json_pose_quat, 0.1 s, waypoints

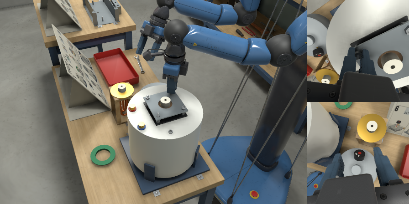R 464 -322 1013, 51 15 -85, 28 -96 0, 56. L 485 -102 1009, 0 -1 -100, 75 66 0, 12. Base. Camera 955 526 1691, -38 -61 -69, -85 52 1
{"right": {"position": [0.464, -0.322, 1.013], "rotation": [0.040, -0.951, -0.136, -0.274], "gripper": 0.056}, "left": {"position": [0.485, -0.102, 1.009], "rotation": [0.001, 0.412, 0.911, -0.003], "gripper": 0.012}, "base": [0.000, 0.000, 0.000]}

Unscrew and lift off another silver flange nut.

{"right": {"position": [0.464, -0.321, 1.014]}, "left": {"position": [0.485, -0.102, 1.008], "rotation": [-0.003, 0.420, 0.908, -0.002], "gripper": 0.021}, "base": [0.000, 0.000, 0.001]}
